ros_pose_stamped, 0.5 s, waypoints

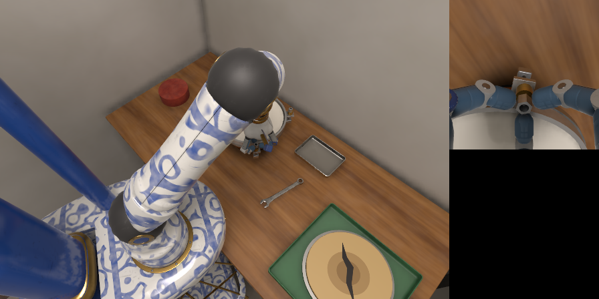R 403 208 895, -1 1 -100, -83 56 1, 18, tips 0 -17 133, 15 8 133, -15 9 132. Base. Camera 191 -252 1642, 13 54 -83, 94 -33 -7
pose: {position: {x: 0.4026, y: 0.2083, z: 0.8948}, orientation: {x: 0.471, y: -0.882, z: -0.005, w: 0.001}}
gripper: {position: 0.0183}
thumb: {thumb_x: 0.0000, thumb_y: -0.0172, thumb_z: 0.1326}
index: {index_x: 0.0151, index_y: 0.0082, index_z: 0.1326}
middle: {middle_x: -0.0148, middle_y: 0.0086, middle_z: 0.1324}
base: {forward: 0.0000, left: 0.0000, turn_left: 0.000}

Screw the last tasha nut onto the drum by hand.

pose: {position: {x: 0.4037, y: 0.2077, z: 0.8953}, orientation: {x: 0.833, y: -0.553, z: -0.006, w: -0.002}}
gripper: {position: 0.0082}
thumb: {thumb_x: 0.0000, thumb_y: -0.0122, thumb_z: 0.1326}
index: {index_x: 0.0101, index_y: 0.0062, index_z: 0.1326}
middle: {middle_x: -0.0108, middle_y: 0.0066, middle_z: 0.1324}
